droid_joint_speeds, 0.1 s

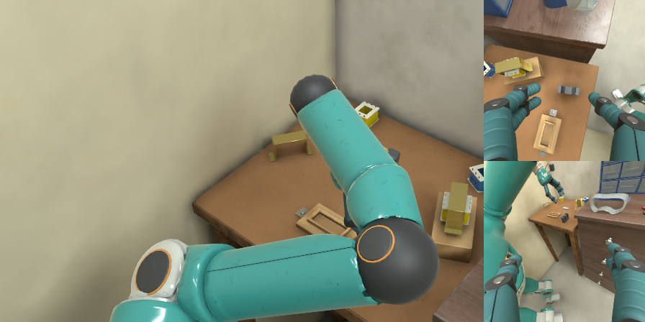R joints 60 97 -7 132 -35 47 -117, 365 -101 216, 5 89 -45, 97 -14 -17, 126, tips 0 -75 146, 12 74 147, -12 74 147. L joints 149 7 92 129 -101 -103 -49, 396 383 170, 41 -15 -90, -57 -82 -12, 73, tips 0 46 146, 12 -44 147, -12 -44 147. Torso joints 365. Base. Camera 239 -332 945, -5 75 -66, 99 -2 -10

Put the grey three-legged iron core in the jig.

[0.01, 0.02, 0.04, -0.01, 0.03, 0.01, 0.01, 0.00, 0.000, 0.000, 0.000, 0.000, 0.000, 0.000, 0.000, 0.000, 0.000, -0.05, -0.02, 0.58, -0.16, 0.02, 0.37, 0.08, 0.36, 0.000, 0.000, 0.000, 0.000, 0.000, 0.000, 0.000, 0.000, 0.000, -0.011, 0.000, 0.000, 0.00]
